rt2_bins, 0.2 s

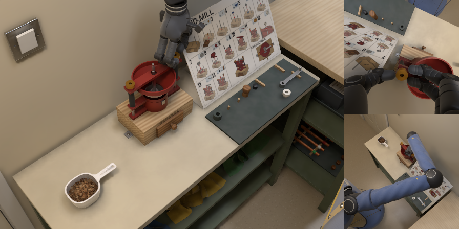R 746 -280 216, 0 0 -100, -6 100 0, 27, tips 0 -25 159, 15 24 160, -15 24 160. Base. Camera 243 515 1095, 34 -53 -78, -84 -55 0

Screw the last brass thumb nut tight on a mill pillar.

0 128 128 128 128 128 124 226 128 131 128 128 125 128 128 124 128 128 128 128
